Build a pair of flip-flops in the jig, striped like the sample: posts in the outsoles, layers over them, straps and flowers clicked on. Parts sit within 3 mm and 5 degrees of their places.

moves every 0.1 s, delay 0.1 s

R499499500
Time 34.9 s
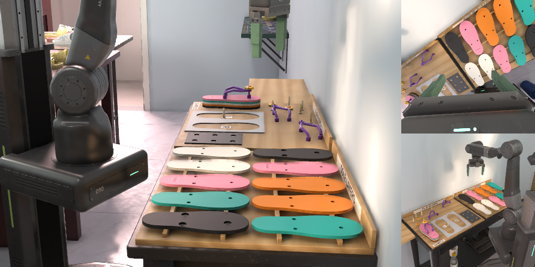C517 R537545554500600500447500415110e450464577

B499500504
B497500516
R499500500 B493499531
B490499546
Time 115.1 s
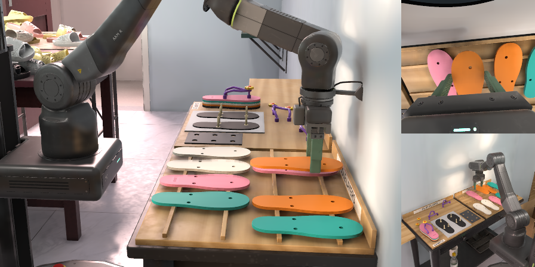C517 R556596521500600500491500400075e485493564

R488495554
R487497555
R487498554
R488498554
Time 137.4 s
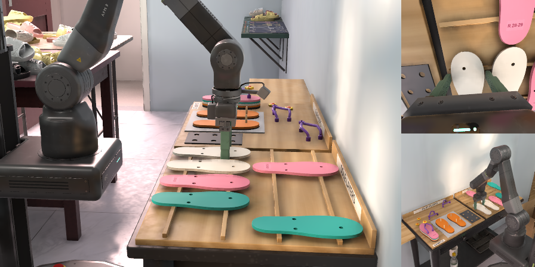C517 R514607562499600500491500400082e464474584

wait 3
R499499500500500500494
hold
hold
R501494510
R504488522
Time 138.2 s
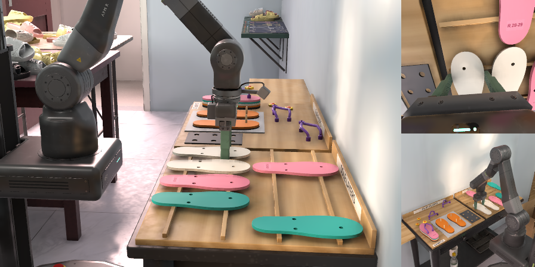C517 R514607562499600500491500400075e463473585

R506486537
R508486547
R509487553
R509489554
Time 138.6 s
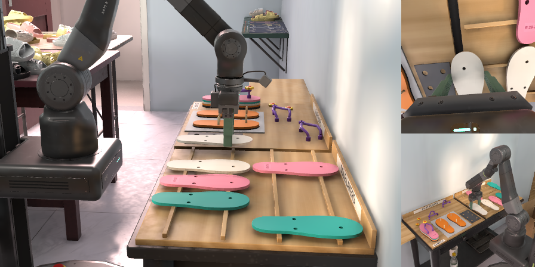C517 R517601579499600499491499400075e459471594

R509490554
R509490554
R509491554
R509493554
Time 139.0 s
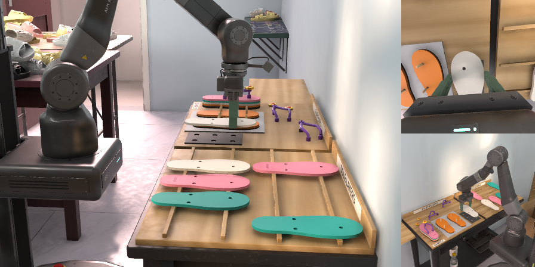C517 R521597602499600499491499400075e458471603

R508497550
R507500543
R505504529
R502507516
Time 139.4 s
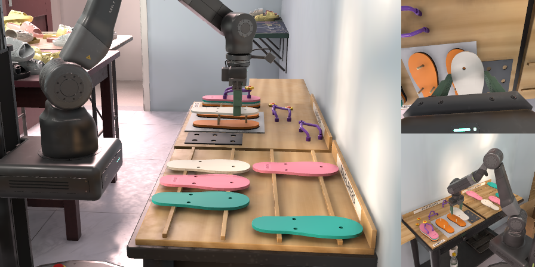C517 R525596622499600499491499400075e459474611

R500506506
hold
R500499499500500500500
hold
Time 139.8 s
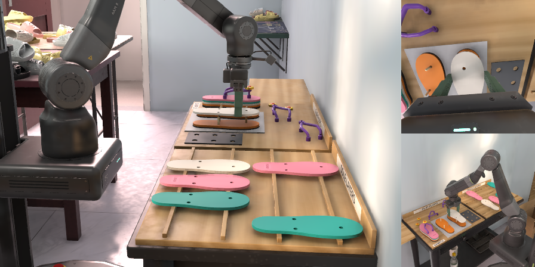C517 R525598625499600499491499400075e461475612

hold
hold
hold
hold
hold
hold
R499499499
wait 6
R499501499
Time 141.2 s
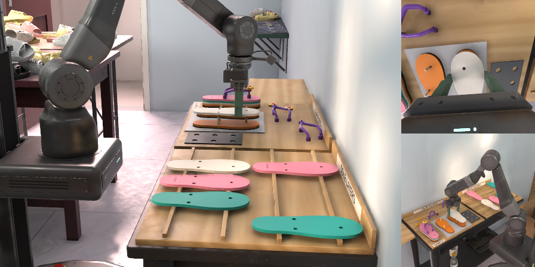C517 R525598625499600499491499400075e461475612

R499504499
R499508499
R499511500
R499514500
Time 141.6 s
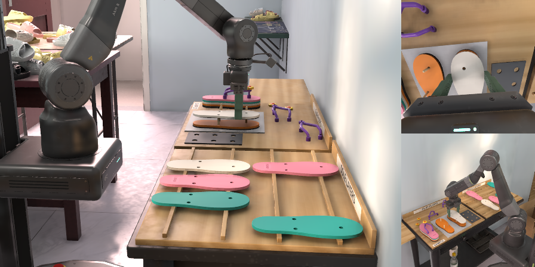C517 R525602625499600499491499400075e463476613

R499515500
R499509499
R499503499
hold
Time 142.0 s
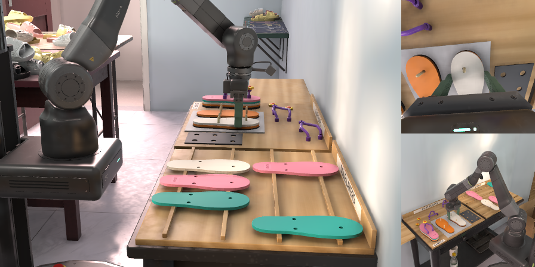C517 R525606625499600499491499400075e465478614

hold
R499499499500500500510
hold
hold
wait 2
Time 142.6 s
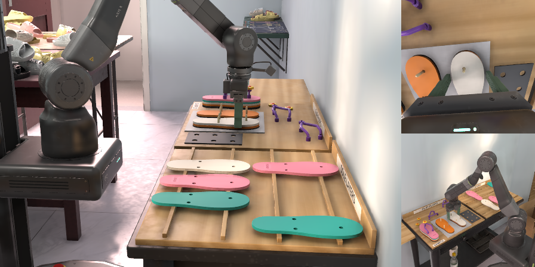C517 R525606625499600499491499400085e465478614

hold
R499492499500500500497
R499486497
R498486489
R496490479
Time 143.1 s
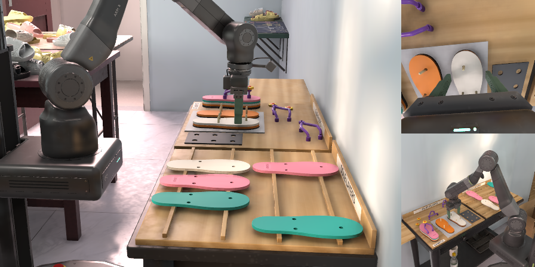C517 R525602623499600499491499400082e463476612

R494492465
R492495454
R491497447
R491499446
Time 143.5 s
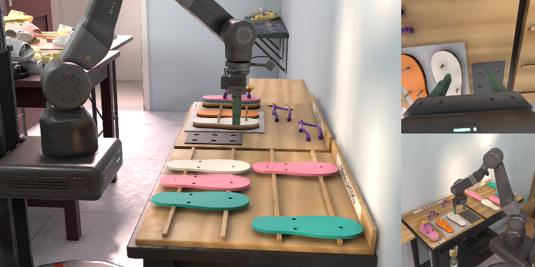C517 R522600605499600500491500400082e460473603

R490500446500500499500
R490501446
R491502446
R491502446
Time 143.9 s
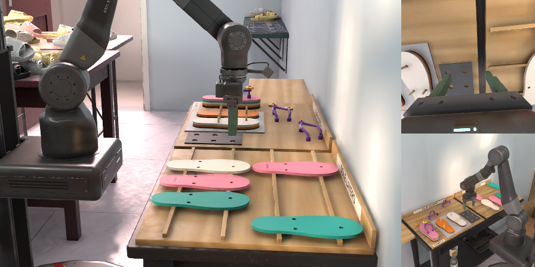C517 R518600582500600500491500400082e459471593

R491502446
R491502445
R491502446
R492501447
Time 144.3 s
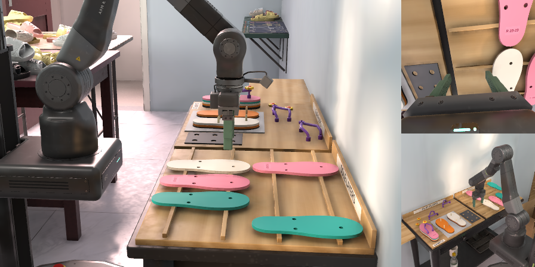C517 R515601559500600500491500400082e460472583

R492501451
R493502458
R495502470
R496502481
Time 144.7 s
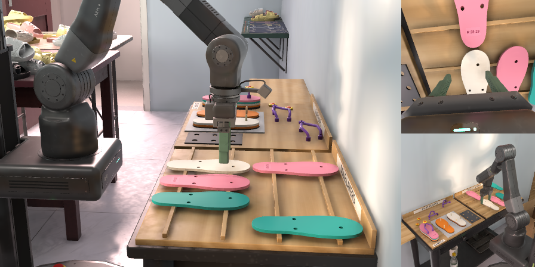C517 R512602541500600500491500400082e461473574

R497501492
R499500498
hold
hold
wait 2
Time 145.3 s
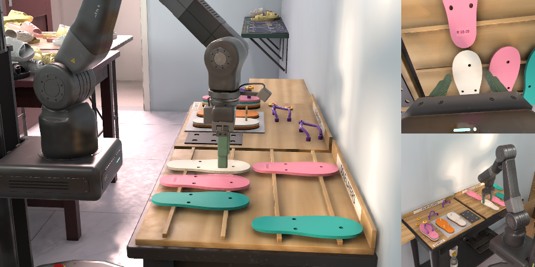C517 R512603538500600500491500400082e462474573

R500499502
hold
hold
hold
R499500500
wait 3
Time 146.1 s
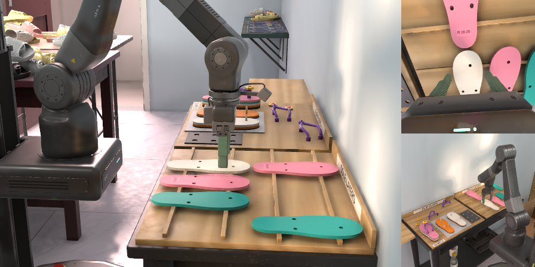C517 R512603539500600500491500400082e462474573

R499504501
R498509501
R498510500
R499507500
R500504500
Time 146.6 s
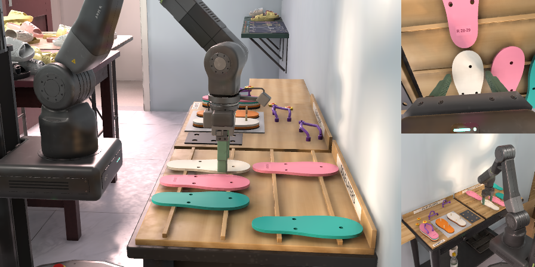C517 R511606539500600500491500400082e464475572

hold
hold
R499499501500500499489
hold
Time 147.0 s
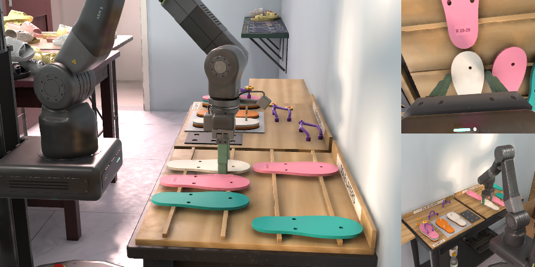C517 R512607539500600500491500400082e464476572

hold
hold
hold
R499499500500500500494
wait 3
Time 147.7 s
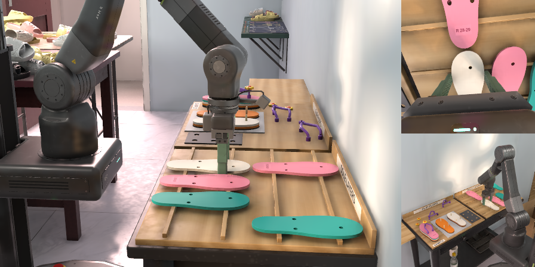C517 R511607539500600500491500400075e464475572

R499493502
R500486505
R501485514
R503488524
R505490538
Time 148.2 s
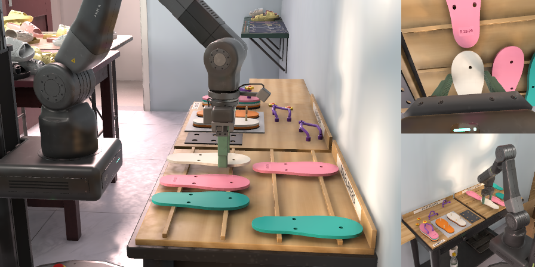C517 R512602543500600500491500400075e460473576

R506491549
R507492555
R507493556501500500500
R507495556
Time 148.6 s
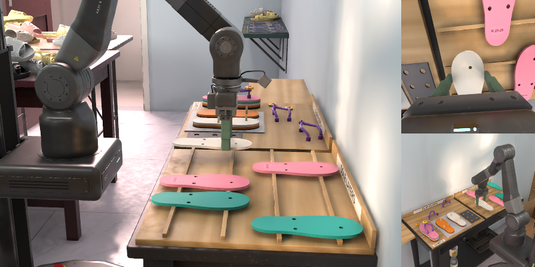C517 R515599563500600499491499400075e457470587

R507496556
R507496556
R507496556
R508497556
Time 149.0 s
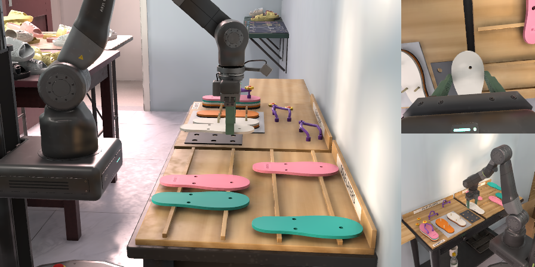C517 R518597587500600500491500400075e456470597

R508497556
R507497556
R507497556
R508497556
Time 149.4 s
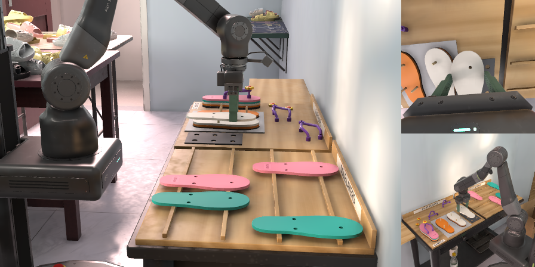C517 R521596611500600500491500400075e457472607

R508497555
R507498555
R507499554
R507502550
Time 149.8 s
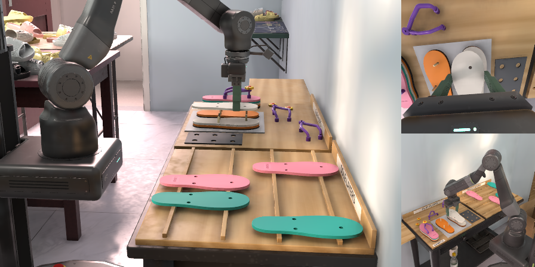C517 R525595635500600500491500400075e459475617

R506504544
R504506531
R501506517
R500504506
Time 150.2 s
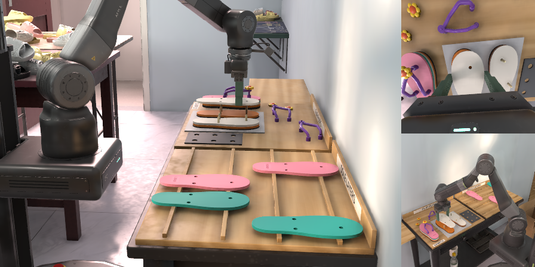C517 R527597652500600500491500400075e462479625

hold
hold
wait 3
R499498498
hold
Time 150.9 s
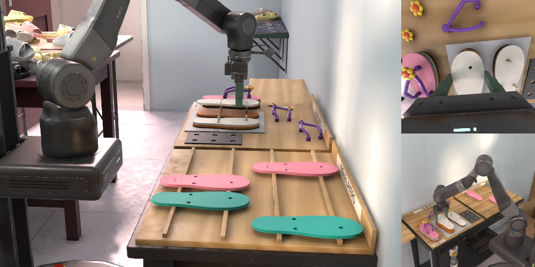C517 R527598653500600500491500400075e462479625

hold
hold
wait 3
R499502499
R499505499
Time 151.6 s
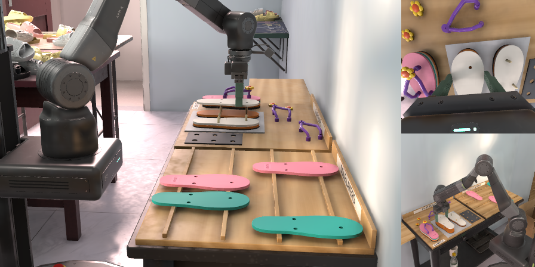C517 R527598652500600500491500400075e462480625

R499508499
R499510499
R499513499
R499515499
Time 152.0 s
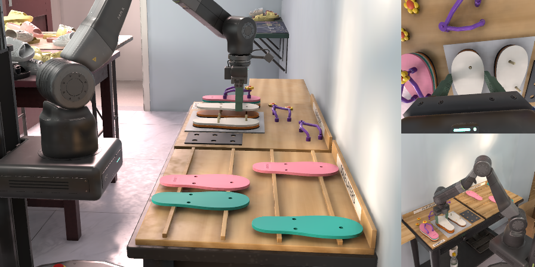C517 R527603652500600500491500400075e464481627

R499510499
hold
hold
R499499499500500500510
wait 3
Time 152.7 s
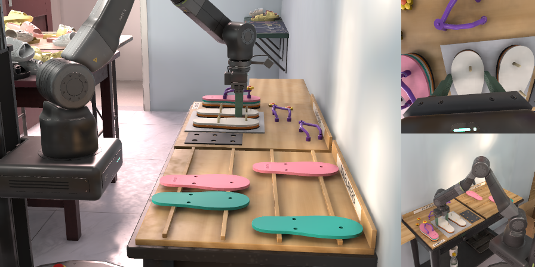C517 R527606652500600500491500400075e465482628

hold
hold
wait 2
R499493498501500500497
R499486495
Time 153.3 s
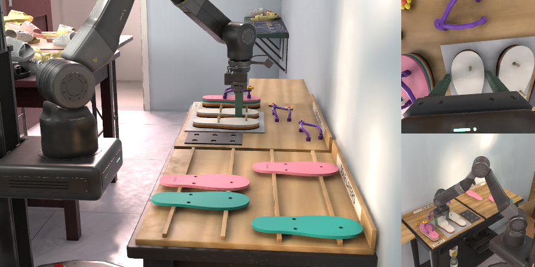C517 R527605652500600500491500400085e465482627

R498486486
R496490476
R495492462
R493493451
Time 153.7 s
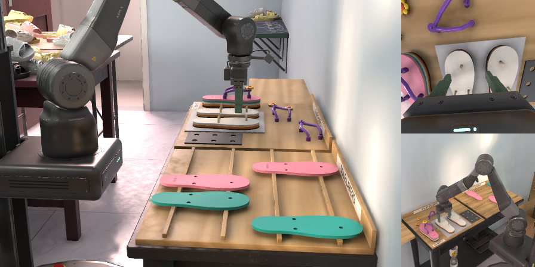C517 R526600642500600501491501400082e462478621

R492495445
R492497444
R492498444499500500500
R492499444
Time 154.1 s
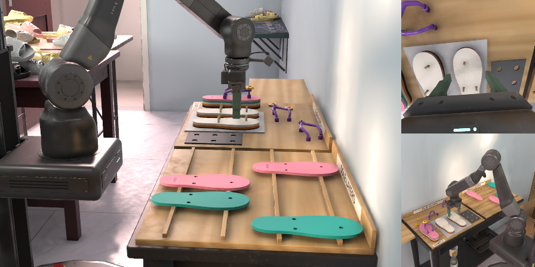C517 R523599619500600501491501400082e459473609

R492500445
R493500445
R493500445
R492500444
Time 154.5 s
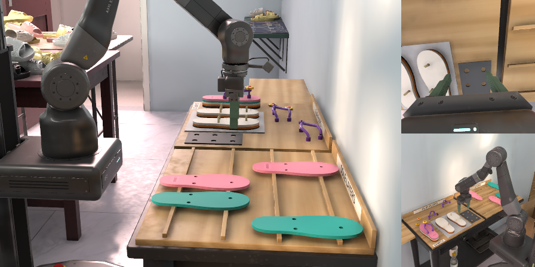C517 R520599595500600501491501400082e459471599

R492500444
R492500444
R493500445
R493500445
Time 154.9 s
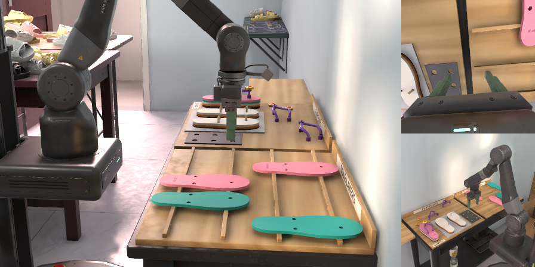C517 R517599571500600501491501400082e459471588

R493501445
R492501445
R492500445
R493500445
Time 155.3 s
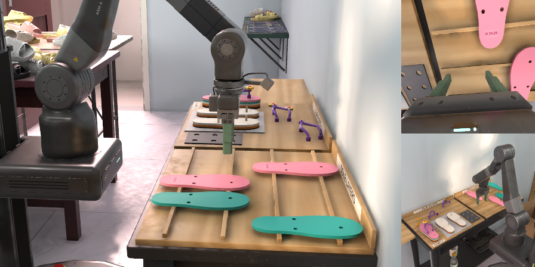C517 R514600548500600501491501400082e460472577

R493500445
R493500445
R492501445
R493501445
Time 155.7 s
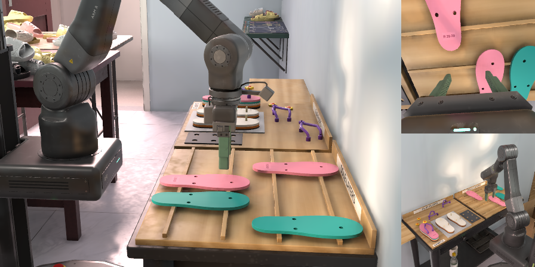C517 R511600524500600501491501400082e462475565

R493501445
R492502446
R493503451
R494503458
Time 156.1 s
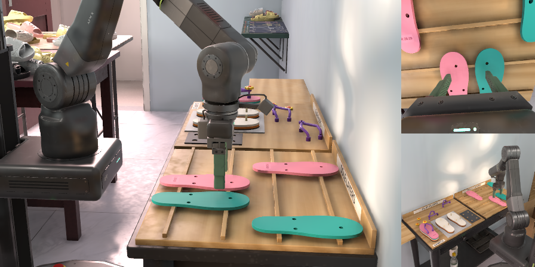C517 R508601501500600501491501400082e463481553

R495503470
R497503481
R499501492
hold
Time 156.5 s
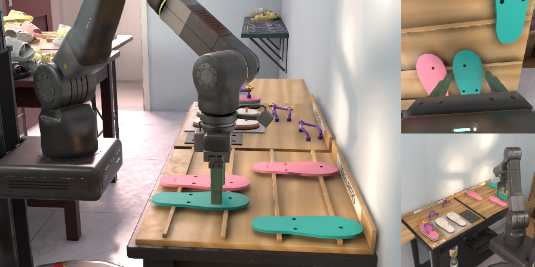C517 R507603491500600501491501400082e464484547

hold
R499499501
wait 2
R500499502
R500499503
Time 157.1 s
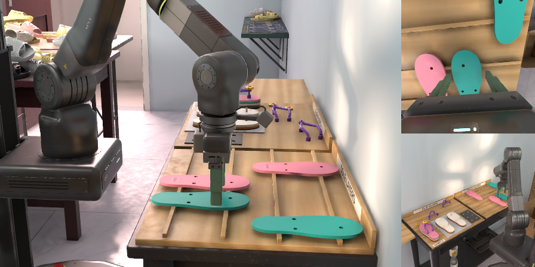C517 R507603491500600500491500400082e464484547

hold
hold
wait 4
R499504501
R499508502
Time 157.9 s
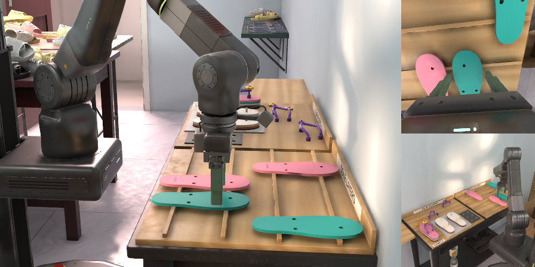C517 R507603492500600500491500400082e465484547

R499509502
R499507501499500500500
hold
hold
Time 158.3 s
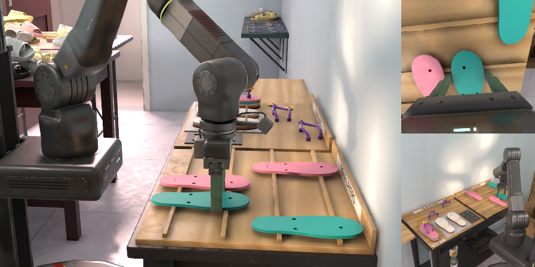C517 R507607492500600500491500400082e466485546

hold
R499499501500500500489
hold
hold
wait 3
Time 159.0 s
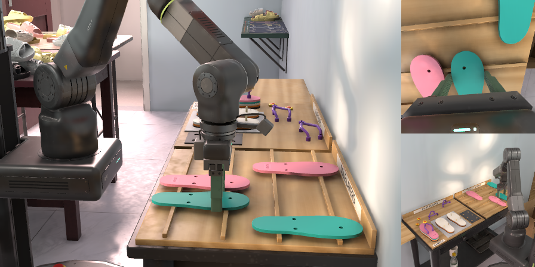C517 R507607492500600500491500400075e466485546

hold
R500499501500500500494
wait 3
R499491503
R500483508
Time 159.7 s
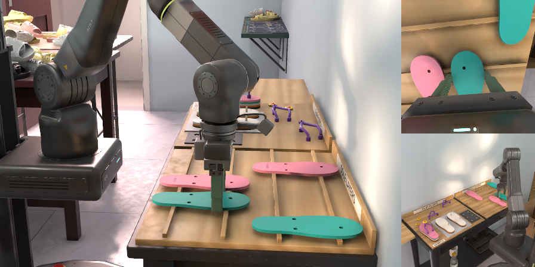C517 R507606492500600500491500400075e465485547

R502480523
R504482538
R506487550
R507493555
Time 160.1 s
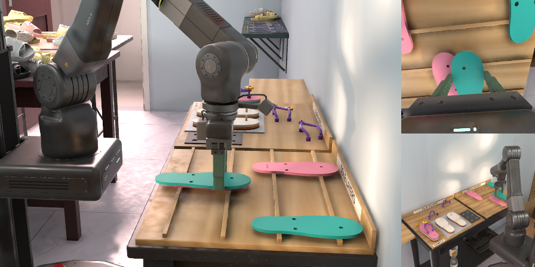C517 R509599506500600499491499400075e462478557

R507497557
R507498558
R506498558
R507498558
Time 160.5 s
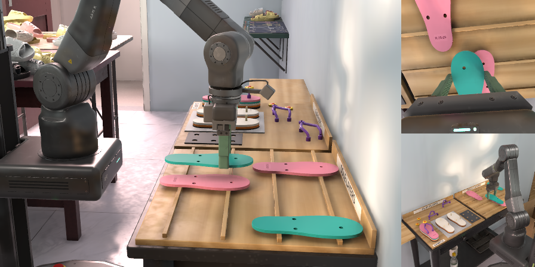C517 R512598531500600499491499400075e460474570

R507498557
R507498557
R506498557
R507497557
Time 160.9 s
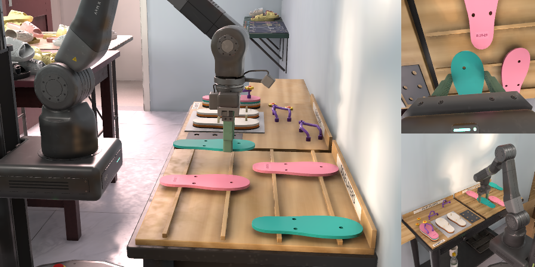C517 R515597555500600499491499400075e458471582

R507497557
R507498557500500500500
R507498557
R507498557
